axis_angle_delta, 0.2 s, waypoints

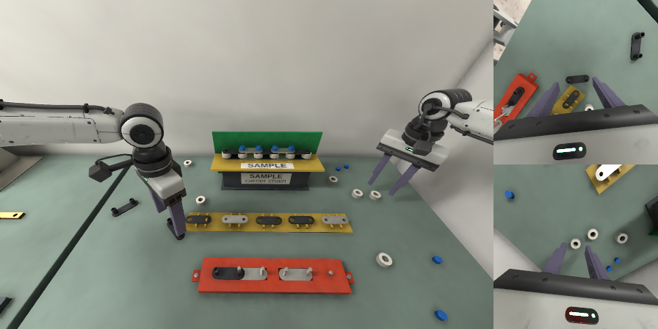R 566 -367 58, 0 0 -100, 64 77 0, 48. L 383 231 66, -9 7 -99, 60 80 0, 84. Base. Camera 153 9 484, 73 8 -68, 11 -99 0

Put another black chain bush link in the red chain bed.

right position: 0.0 0.0 0.0
left position: 0.2 0.6 -0.7; rotation: 0.12 0.20 -0.97 2.1
base: 0.0 0.0 0.0
